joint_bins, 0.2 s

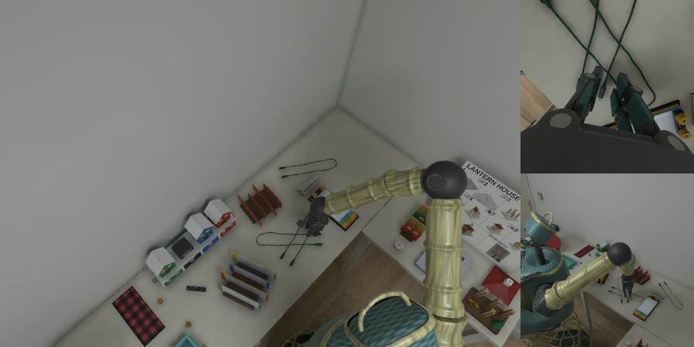R joints 128 4 37 116 122 34 -14, 596 53 56, 0 3 -100, 100 -1 0, 24. Torso joints 616. Camera 17 302 1568, 50 -2 -87, -4 -100 0

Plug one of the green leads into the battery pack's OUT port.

122 133 123 131 119 111 130 56 128
